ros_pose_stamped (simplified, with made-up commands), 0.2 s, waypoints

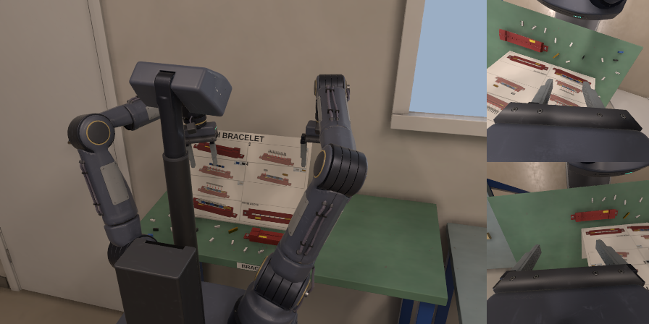R 365 -256 282, 0 0 -100, 0 100 0, 110. L 375 114 238, -2 -13 -99, -20 97 -12, 59. Base. Camera -766 -379 887, 84 27 -47, 29 -96 -3
right_pose: {position: {x: 0.3649, y: -0.2561, z: 0.2816}, orientation: {x: -0.001, y: -1.000, z: -0.001, w: 0.000}}
right_gripper: {position: 0.1100}
left_pose: {position: {x: 0.3752, y: 0.1143, z: 0.2380}, orientation: {x: 0.100, y: -0.993, z: 0.064, w: 0.019}}
left_gripper: {position: 0.0586}
base: {forward: 0.0000, left: 0.0000, turn_left: 0.000}

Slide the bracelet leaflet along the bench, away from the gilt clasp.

right_pose: {position: {x: 0.3651, y: -0.2560, z: 0.2815}, orientation: {x: -0.001, y: -1.000, z: 0.000, w: 0.000}}
left_pose: {position: {x: 0.3813, y: 0.1271, z: 0.2322}, orientation: {x: 0.156, y: -0.982, z: 0.098, w: 0.033}}
left_gripper: {position: 0.0390}
